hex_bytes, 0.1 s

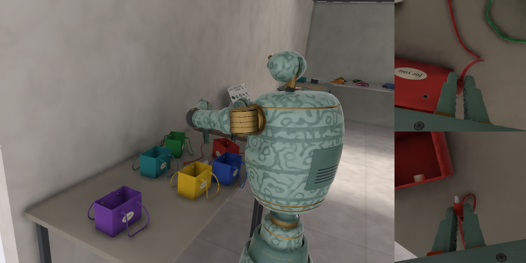R 253 589 1693, -15 99 -7, -41 0 91, 11. L 88 591 1622, 13 99 6, -41 0 91, 11. Base. Camera 688, 2 31 95, 100 -6 0

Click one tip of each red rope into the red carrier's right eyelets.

800800800800800800FFF7FF803805800800800FF0800800800
